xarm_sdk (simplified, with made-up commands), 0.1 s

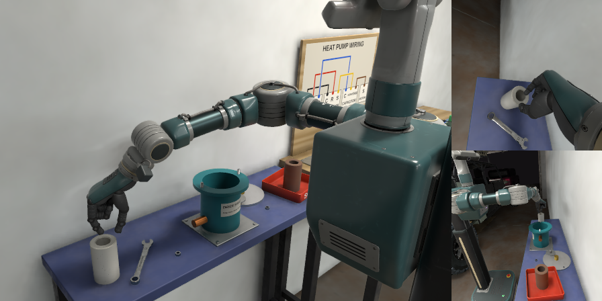R 515 265 910, 0 0 -100, 54 84 0, 11, tips 15 29 125, 15 65 125, 6 43 74, -10 41 67, -21 39 60. Camera -198 606 1407, 66 -65 -38, -69 -72 2
arm.set_servo_cartesian([514.5, 265.0, 910.4, -179.9, -0.2, 147.2])
arm.set_gripper_position(96)
arm.move_thumb(14.8, 28.5, 124.6)
arm.move_index(15.2, 65.3, 125.4)
arm.move_middle(6.1, 43.4, 74.3)
arm.move_ring(-9.7, 40.5, 66.5)
arm.move_little(-21.1, 38.9, 59.7)

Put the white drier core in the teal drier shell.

arm.set_servo_cartesian([510.8, 263.3, 904.1, -179.9, -0.2, 147.2])
arm.move_thumb(14.6, 28.6, 124.6)
arm.move_index(15.9, 65.3, 125.0)
arm.move_middle(5.7, 44.0, 73.8)
arm.move_ring(-9.8, 40.6, 66.5)
arm.move_little(-20.9, 38.8, 59.7)
